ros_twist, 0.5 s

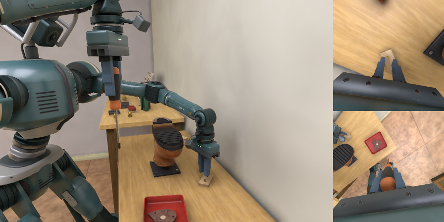R 421 -151 408, 0 1 -100, 10 -99 -1, 27. L 585 167 56, -1 0 -100, -73 69 1, 20. Base. Camera 685 -585 469, -30 93 -23, 95 30 -3

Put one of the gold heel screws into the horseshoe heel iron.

right_twist: {linear: {x: 0.000, y: 0.000, z: 0.000}, angular: {x: 0.00, y: 0.00, z: 0.00}}
right_gripper: {position: 0.000}
left_twist: {linear: {x: 0.000, y: -0.001, z: -0.020}, angular: {x: 0.00, y: -0.01, z: 0.09}}
left_gripper: {position: 0.020}
cmd_vel: {linear: {x: 0.000, y: 0.000}, angular: {z: 0.000}}
